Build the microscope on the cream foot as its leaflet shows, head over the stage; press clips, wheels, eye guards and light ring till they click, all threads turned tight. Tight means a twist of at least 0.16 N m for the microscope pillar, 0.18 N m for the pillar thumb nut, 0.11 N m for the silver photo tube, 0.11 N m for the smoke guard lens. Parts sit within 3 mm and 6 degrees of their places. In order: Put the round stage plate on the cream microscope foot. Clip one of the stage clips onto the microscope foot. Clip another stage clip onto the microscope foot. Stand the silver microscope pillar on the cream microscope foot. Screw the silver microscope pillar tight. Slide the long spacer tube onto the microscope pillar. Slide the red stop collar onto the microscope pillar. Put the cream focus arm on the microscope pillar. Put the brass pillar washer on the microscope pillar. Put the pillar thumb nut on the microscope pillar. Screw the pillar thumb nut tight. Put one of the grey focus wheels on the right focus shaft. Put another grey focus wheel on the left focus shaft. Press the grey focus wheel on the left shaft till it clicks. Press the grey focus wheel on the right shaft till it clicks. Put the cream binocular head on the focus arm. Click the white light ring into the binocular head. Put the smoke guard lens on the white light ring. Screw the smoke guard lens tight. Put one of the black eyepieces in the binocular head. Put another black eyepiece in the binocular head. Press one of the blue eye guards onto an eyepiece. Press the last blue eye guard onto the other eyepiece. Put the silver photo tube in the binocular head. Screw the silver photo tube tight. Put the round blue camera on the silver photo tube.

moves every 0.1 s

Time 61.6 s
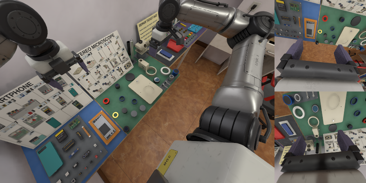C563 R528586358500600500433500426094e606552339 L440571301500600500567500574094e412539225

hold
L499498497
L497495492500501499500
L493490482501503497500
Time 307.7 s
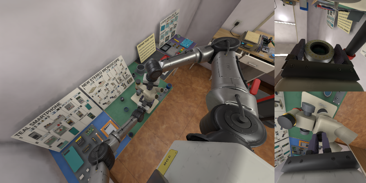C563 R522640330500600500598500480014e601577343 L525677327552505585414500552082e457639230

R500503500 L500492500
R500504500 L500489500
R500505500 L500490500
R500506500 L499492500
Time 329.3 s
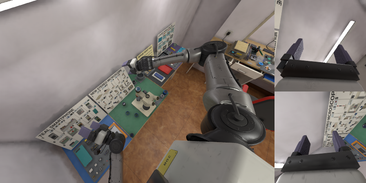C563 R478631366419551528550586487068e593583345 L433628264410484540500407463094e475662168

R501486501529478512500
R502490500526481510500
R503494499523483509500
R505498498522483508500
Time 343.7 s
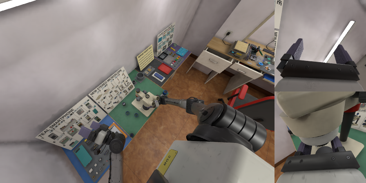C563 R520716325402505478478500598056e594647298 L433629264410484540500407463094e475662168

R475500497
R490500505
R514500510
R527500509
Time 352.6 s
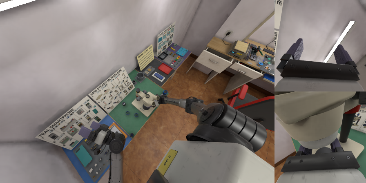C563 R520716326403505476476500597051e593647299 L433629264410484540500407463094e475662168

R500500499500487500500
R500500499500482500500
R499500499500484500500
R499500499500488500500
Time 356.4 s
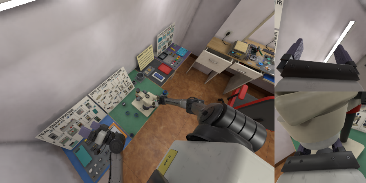C563 R518716325403506478478500598057e593647298 L433629264410484540500407463094e475662167

R488500504
R513501510500500500500
R526500509
R527500503
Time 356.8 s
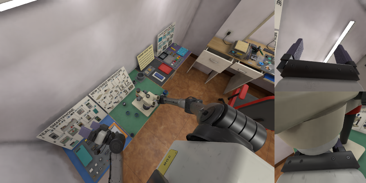C563 R520716327403505478478500598056e593647299 L433628263410484540500407463094e475662168

R514499496
R487500490
R470500491
R473500496
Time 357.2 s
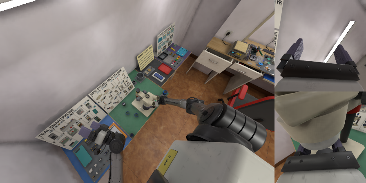C563 R518716325402505479479500598056e593647298 L433629264410484540500407463094e475662167

R488500504
R512500510e500496508
R525500510
R520500504
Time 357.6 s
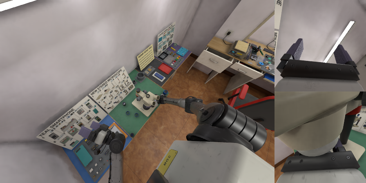C563 R519716327403505478478500598057e593646300 L433628263410484540500407463094e475662168

R506500499
R495500496
hold
hold
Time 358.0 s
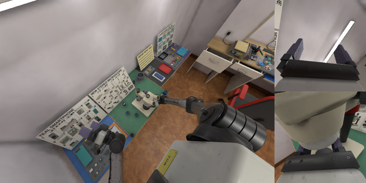C563 R520716326403505478478500598056e594646299 L433628264410484540500407463094e475662168

hold
R500500500500500500491
hold
hold
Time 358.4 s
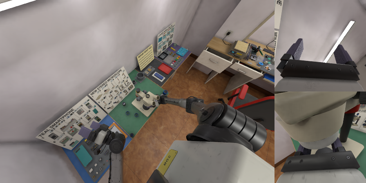C563 R520716326403505478478500598054e594646299 L433628264410484540500407463094e475662168

hold
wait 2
R500500499500499500500
R500500499500497500500
R500500499500493500500
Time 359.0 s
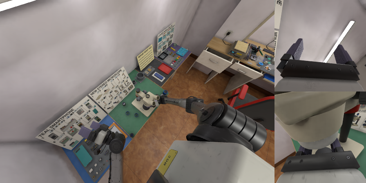C563 R520716326403505477477500597051e593646299 L433628264410484540500407463094e475662168

R500500498500487500500
R500500498500482500500
R499500498500484500500
R499500498500488500500
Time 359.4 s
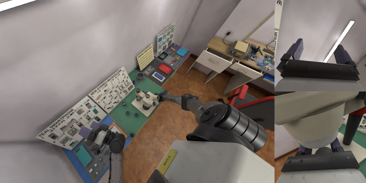C563 R521716326409505459459500591052e586646305 L433628264410484540500407463094e475662168

hold
hold
hold
R499500499500498500510
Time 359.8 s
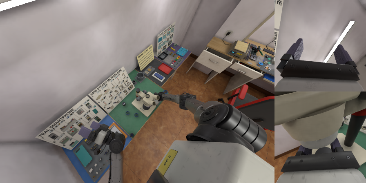C563 R521716326411505455455500589051e584646306 L433628264410484540500407463094e475662168

hold
hold
hold
hold
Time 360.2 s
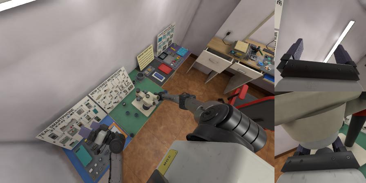C563 R520716325411505454454500589061e583646306 L433628264410484540500407463094e475662168

hold
hold
hold
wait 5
R505500503
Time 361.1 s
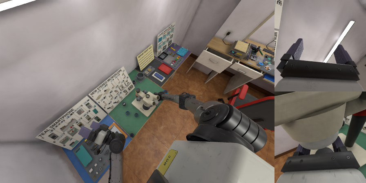C563 R521716325412505453453500588061e583646306 L433628264410484540500407463094e475662168

R510499506
R519499511
R525497516
R528490527
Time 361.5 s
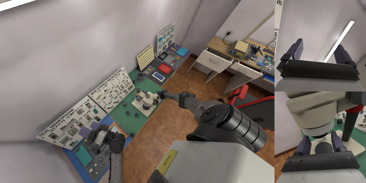C563 R529715331412505453453500588061e583645308 L433628264410484540500407463094e475662168

R525480537501500498500
R520471547503499494500
R515465553506497490491
R508463555511493484500
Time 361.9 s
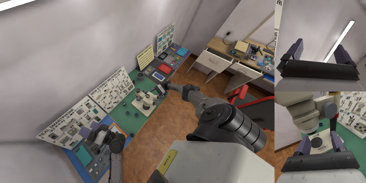C563 R537703350414517452451499587061e587636317 L433628264410484540500407463094e475662168

R502464553516490478500
R495467549521487473500
R490470545525485470500
R481473540527485469500
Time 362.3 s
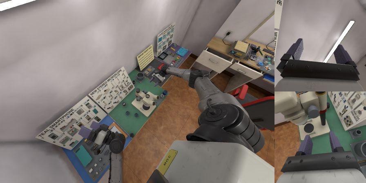C563 R535691368435556449436497577052e593617332 L433628264410484540500407463094e475662168

R475475537528488469500
R465479530526496471500
R457483524524503474500
R449490513519510477500
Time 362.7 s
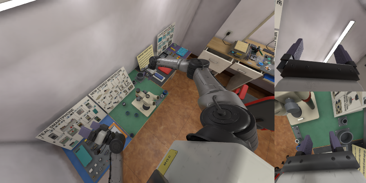C563 R518681382473593476430498571052e586605340 L433628264410484540500407463094e475662168

R445497503516514480500
R443507491513514482500
R443515481511510484500
R446523472508506488500
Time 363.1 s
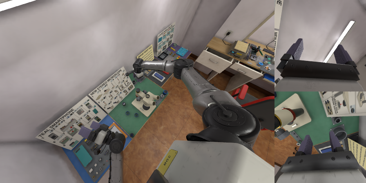C563 R495685377495600496443500582052e567607343 L433628264410484540500407463094e475662168

R450528465505503493500
R457534460503501496500
R461538457
R466541455
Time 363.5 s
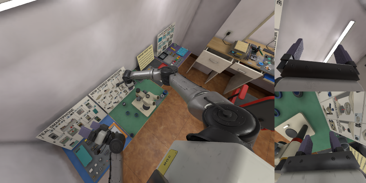C563 R477699360500600500444500583052e549616338 L433628264410484540500407463094e475662168

R469541453
R473543452
R476543453
R481543457
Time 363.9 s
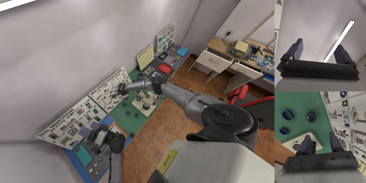C563 R467717341500600500444500583052e536627327 L433628264410484540500407463094e475662168

R485539464
R491529477
R496517489
R500507497
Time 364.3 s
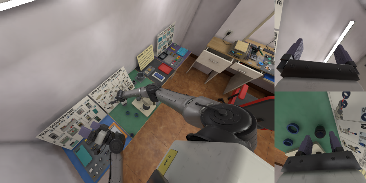C563 R463727332500600500444500583052e528633317 L433628264410484540500407463094e475662168

hold
hold
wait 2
R499504501
R499510500
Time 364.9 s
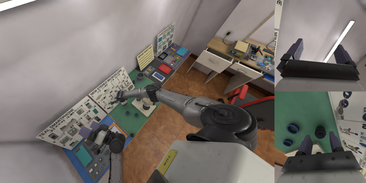C563 R463728332500600500444500583052e527633316 L433628264410484540500407463094e475662168

R498517500
R499521500
R499518500500499500500
R500512499
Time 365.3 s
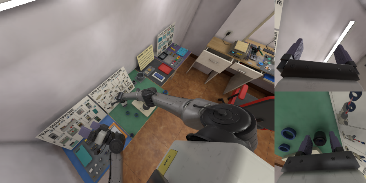C563 R463735332500600500444500583052e520636309 L433628264410484540500407463094e475662168

R501505501
hold
R500500501
R500500500500500500470
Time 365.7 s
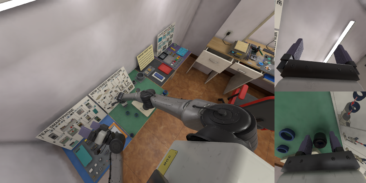C563 R463737332500600500443500582052e519636307 L433628264410484540500407463094e475662168

hold
hold
hold
hold
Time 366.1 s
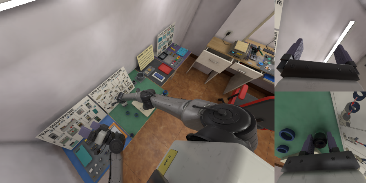C563 R463737332500600500443500582037e519636307 L433628264410484540500407463094e475662168

hold
hold
hold
R499496497
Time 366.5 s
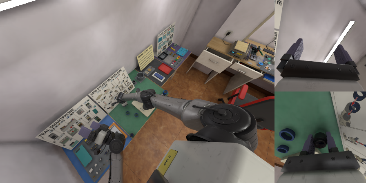C563 R463737332500600500443500582036e519636307 L433628264410484540500407463094e475662168

R499491492499501501500
R500485479496501503500
R501480464494502505500
R500475449491503507500
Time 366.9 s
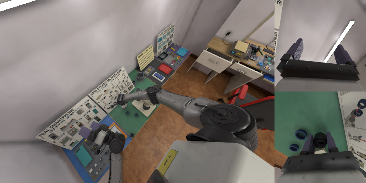C563 R463730322495600495445501584036e529636315 L433628264410484540500407463094e475662168

R500473439489503509500
R499469436487504511500
R499466437486505512500
R499462439484506513500
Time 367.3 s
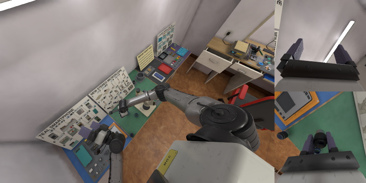C563 R463719299481596480449507586036e544637319 L433628264410484540500407463094e475662168

R500459441483506515500
R501454445482507516500
R502450449481509517500
R504445456480511519500
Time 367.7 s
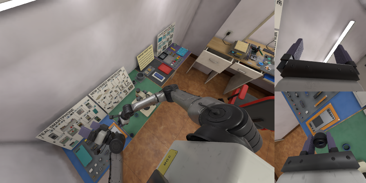C563 R464700277459583462455518588036e557640319 L433628264410484540500407463094e475662168

R508441463478512520500e543504494
R516439475477515520500e550500494
R522439488475519519500
R531444503474523517500
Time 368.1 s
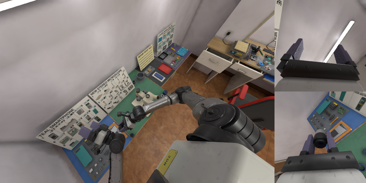C563 R470675266430553452467536587036e578640316 L433628264410484540500407463094e475662168

R538451515475527515500
R542463524478527511500e574487470
R543474528480526507500e568484464
R541482531483526504500e561485456
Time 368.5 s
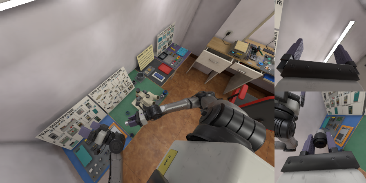C563 R488658275408527472494562578036e607635305 L433628264410484540500407463094e475662168

R542489531484526501500e557486446
R543494531485526499500e551486440
R548498534485528498500
R553501538484531497500
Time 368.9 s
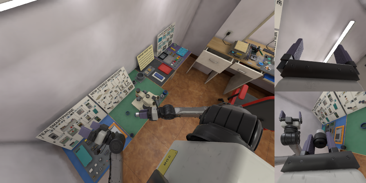C563 R507655289403525502522577560036e629629282 L433629264410484540500407463094e475662168

R559505539483533495500
R562507539482535494500
R564509539481536492500e503491407
R564511537480535492500e488498415
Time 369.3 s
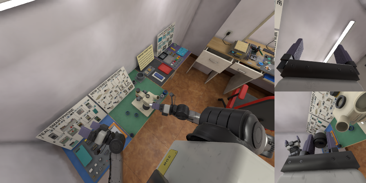C563 R531658304416540537549585521036e638622248 L433629263410484540500407463094e475662168

R560513536478533490500e477508432
R553513534476530490500e472517456
R535512529477523490500e473526486
R513511523479514491500e478530512
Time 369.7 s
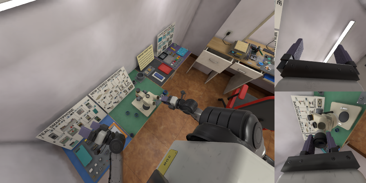C563 R549662317439563547560576475036e629627230 L433629264410484540500407463094e475662168

R498509516485507494500e483526521
R492507510492503497500e489518517
R494505504
hold
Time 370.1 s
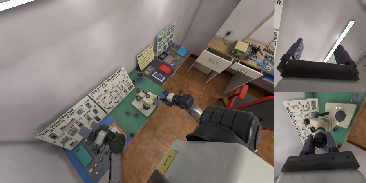C563 R546664320443570543561571465036e624635237 L433628264410484540500407463094e475662168

hold
hold
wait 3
R499502500
R498504501
